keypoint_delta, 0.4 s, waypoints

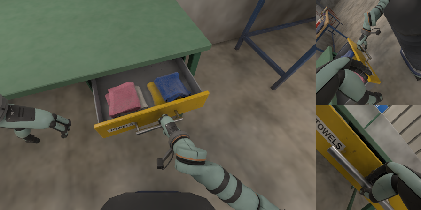R 20 534 234, -14 91 40, -30 -42 86, 0, tips 14 33 103, 19 45 104, 5 44 104. L -256 351 124, -19 98 -8, -90 -21 -37, 42, tips 13 -12 105, 18 -67 105, 3 -67 105. Base. Head 0 45. Camera 1253, 0 86 52, 100 0 0

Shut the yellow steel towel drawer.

R495497510499499504499498504t502524487i498485493m499496498 L500500499504500501496499498t500500500m500500500 B500500500 E500501
